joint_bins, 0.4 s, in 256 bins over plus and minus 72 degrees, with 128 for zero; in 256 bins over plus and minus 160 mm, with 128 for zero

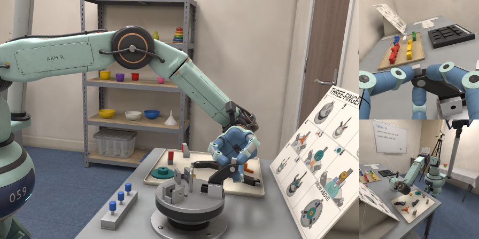R joints -15 63 59 -78 102 -93, 586 -76 137, -3 -100 -6, -72 6 -69, 18, tips 0 -15 144, 16 9 145, -15 9 145. Torso joints 230. Base. Camera 584 -693 372, -17 96 -24, 98 19 4

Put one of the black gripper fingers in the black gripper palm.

128 129 127 128 128 127 6 128 128 128 129 129 129 129 128 128 128 128 128 128
